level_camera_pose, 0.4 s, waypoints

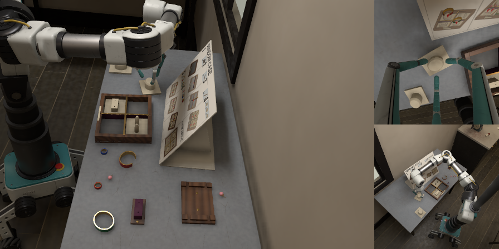R -58 825 1153, 0 100 0, -70 0 -71, 56, tips 0 -34 200, 30 17 199, -30 17 200. Base. Camera 1707, 8 68 73, 99 -12 0
R486706538500600500430500429056t500500500i500500500m500500500 B500500500

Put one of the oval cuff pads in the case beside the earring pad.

R486713538500600500430500429056
